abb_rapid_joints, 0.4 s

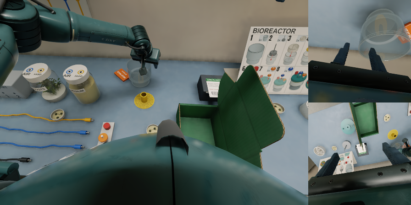R joints 153 43 -118 101 -44 101 -129, 359 -211 1344, 0 0 -100, 0 100 0, 110. L joints 95 16 -120 72 -101 45 -124, 632 74 975, 46 -10 -88, 20 98 -1, 50. Torso joints 495. Base. Head 5 54. Camera 102 6 1413, 58 5 -81, 9 -100 0
T_ROB_R: MoveAbsJ [153.5,43.3,-118.2,101.0,-44.1,101.4,-129.1], vmax, fine, tool0;
T_ROB_R: g_MoveTo 110.0;
T_ROB_L: MoveAbsJ [94.5,16.0,-119.9,72.3,-101.4,44.8,-124.3], vmax, fine, tool0;
T_ROB_L: g_MoveTo 50.2;
Set_torso [495.1];
Set_base [0.0,0.0,0.0];
Set_head [5.0,54.3];

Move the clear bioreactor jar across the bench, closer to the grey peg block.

T_ROB_L: MoveAbsJ [90.5,13.7,-120.2,67.1,-102.0,42.6,-125.6], vmax, fine, tool0;
T_ROB_L: g_MoveTo 10.2;
Set_base [-0.1,0.0,0.0];
